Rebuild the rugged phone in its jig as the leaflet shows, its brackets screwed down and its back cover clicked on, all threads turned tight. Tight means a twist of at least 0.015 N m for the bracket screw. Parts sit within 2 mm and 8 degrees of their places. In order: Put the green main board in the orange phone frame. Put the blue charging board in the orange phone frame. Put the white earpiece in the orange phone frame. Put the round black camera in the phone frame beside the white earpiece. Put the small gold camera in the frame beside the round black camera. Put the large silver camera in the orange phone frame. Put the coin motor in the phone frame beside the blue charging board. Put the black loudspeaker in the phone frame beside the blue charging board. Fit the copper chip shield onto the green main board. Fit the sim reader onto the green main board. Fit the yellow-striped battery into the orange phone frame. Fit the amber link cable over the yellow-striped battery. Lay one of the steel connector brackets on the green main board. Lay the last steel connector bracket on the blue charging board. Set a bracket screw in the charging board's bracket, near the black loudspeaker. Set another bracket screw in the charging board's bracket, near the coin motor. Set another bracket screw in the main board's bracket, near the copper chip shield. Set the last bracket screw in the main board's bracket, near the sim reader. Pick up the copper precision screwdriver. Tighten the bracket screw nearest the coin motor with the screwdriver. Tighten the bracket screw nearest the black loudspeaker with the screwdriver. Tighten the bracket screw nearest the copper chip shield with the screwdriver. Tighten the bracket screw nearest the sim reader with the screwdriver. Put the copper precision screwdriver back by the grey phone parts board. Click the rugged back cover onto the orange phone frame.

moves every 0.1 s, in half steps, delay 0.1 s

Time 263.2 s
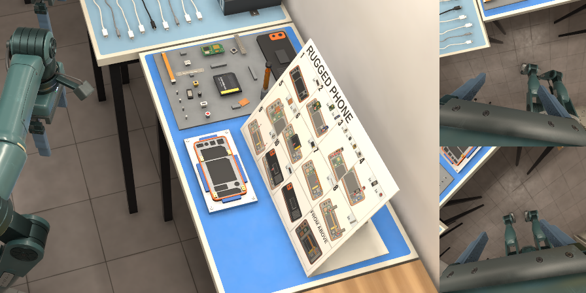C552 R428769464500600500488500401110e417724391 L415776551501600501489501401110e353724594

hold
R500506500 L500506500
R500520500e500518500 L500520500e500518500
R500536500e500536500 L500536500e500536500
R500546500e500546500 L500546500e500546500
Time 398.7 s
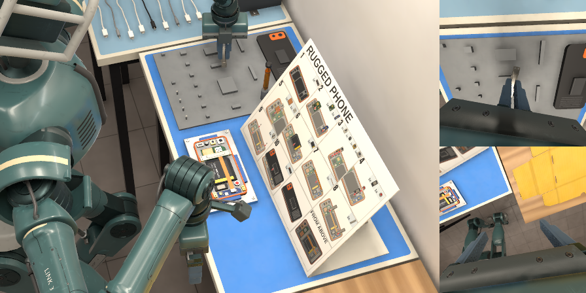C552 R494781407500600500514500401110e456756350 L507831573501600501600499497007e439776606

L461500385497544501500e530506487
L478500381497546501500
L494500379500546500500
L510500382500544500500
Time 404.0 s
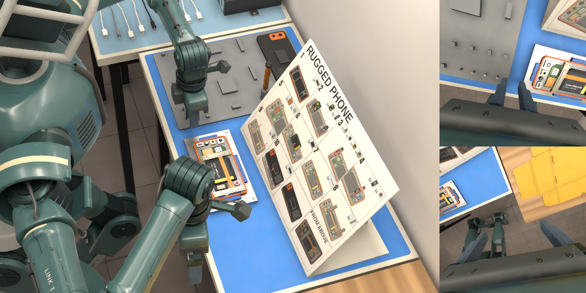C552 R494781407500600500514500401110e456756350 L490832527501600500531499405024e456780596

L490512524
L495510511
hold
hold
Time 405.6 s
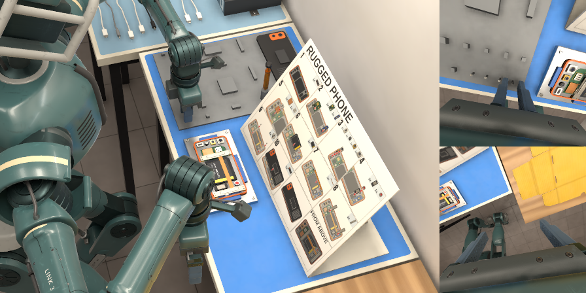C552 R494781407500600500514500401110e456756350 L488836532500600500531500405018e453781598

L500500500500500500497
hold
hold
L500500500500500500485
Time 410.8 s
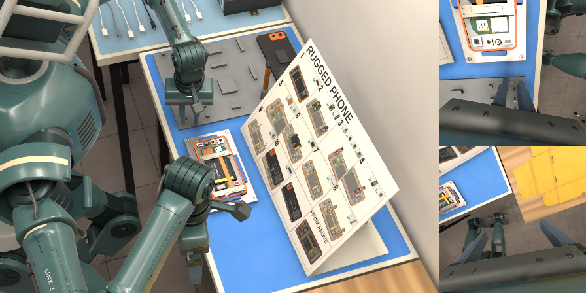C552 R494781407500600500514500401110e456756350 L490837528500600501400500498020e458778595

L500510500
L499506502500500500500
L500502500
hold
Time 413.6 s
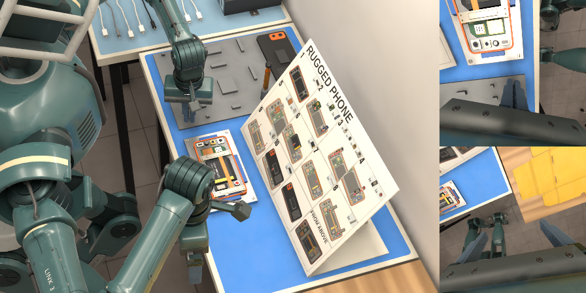C552 R494781407500600500514500401110e456756350 L490834528501600500400501508003e458777596

L505492509500582500500
L507498509500592500500
L507500509500594500500
L507500509500592500500
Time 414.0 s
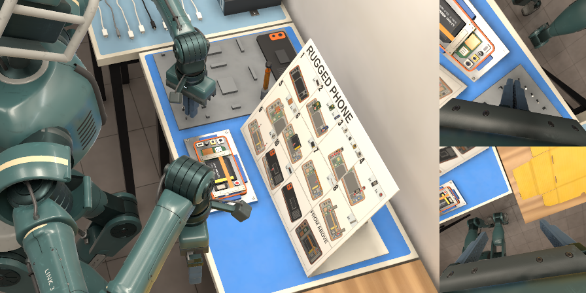C552 R494781407500600500514500401110e456756350 L491831530501600500423500564003e457774597

L506500511500588500500
L505502509500580500500e499488502
L504506506500568500500
L502514505500552500500
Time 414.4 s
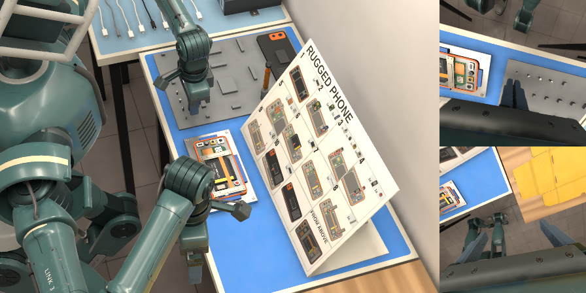C552 R494781407500600500514500401110e456756350 L493832532500600500479500598003e457771598

L502522505500538500500
L501524503500520500500
L500520500500508500500
L500512500
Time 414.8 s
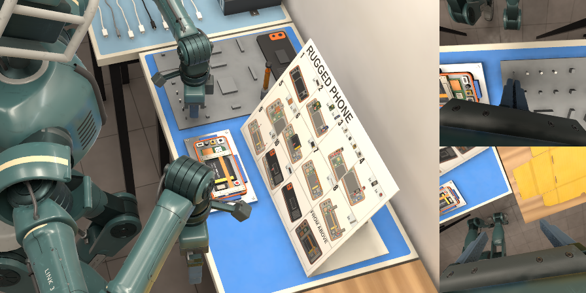C552 R494781407500600500514500401110e456756350 L493837533500600500497500600003e456773598

hold
hold
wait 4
L500504500
L500508500
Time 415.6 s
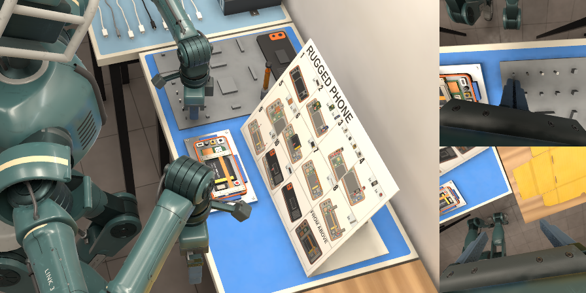C552 R494781407500600500514500401110e456756350 L493837533500600500497500600003e456774598

L500508500
L500506500
hold
L501504498
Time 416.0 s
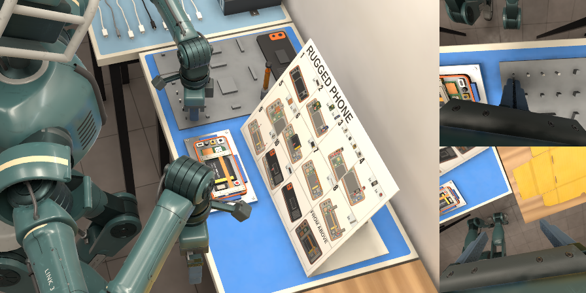C552 R494781407500600500514500401110e456756350 L493839533500600500497500600003e456774598

hold
L500500500
hold
hold
hold
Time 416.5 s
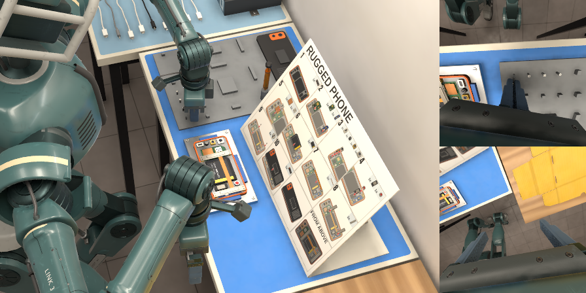C552 R494781407500600500514500401110e456756350 L493839533500600500497500600003e457774597

L500500500501500498511
hold
hold
hold
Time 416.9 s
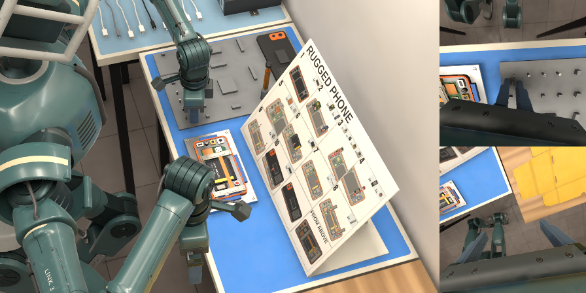C552 R494781407500600500514500401110e456756350 L493839533501600501497499600014e456774598

L502498501500500500506
L506490501
L511488500
L513492499
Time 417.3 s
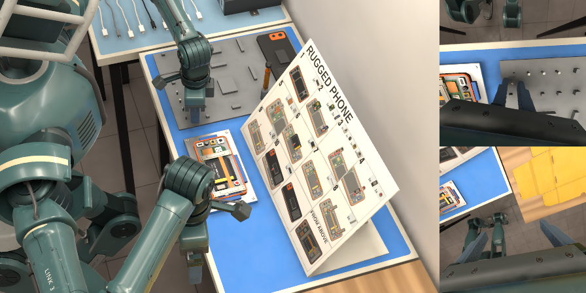C552 R494781407500600500514500401110e456756350 L494838533501600501497499600020e457774597

L511496500500498500500
L506498501
hold
hold
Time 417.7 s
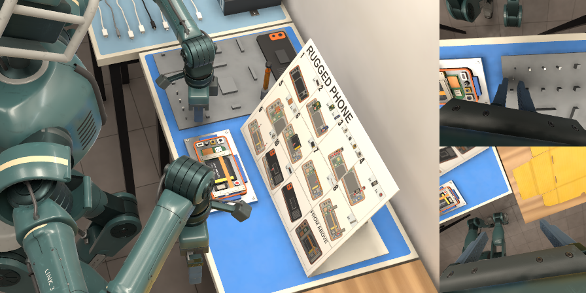C552 R494781407500600500514500401110e456756350 L496837533501600501496499600020e458773597

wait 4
L500502500
L502504501500502500500
L502508501
L500510500499500502493
L500510500
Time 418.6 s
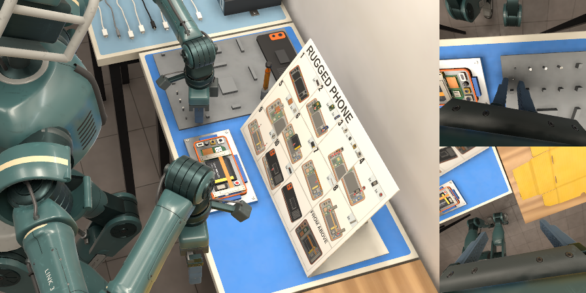C552 R494781407500600500514500401110e456756350 L496838533501600501497499600020e458774597

L500506500500500500500
hold
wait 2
L500502500
hold
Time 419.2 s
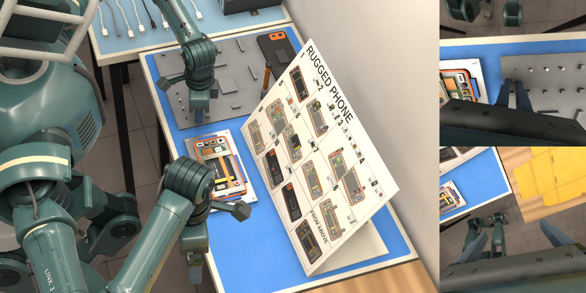C552 R494781407500600500514500401110e456756350 L496839533500600501497499600013e458774597

hold
hold
hold
L500500500500500500487
hold
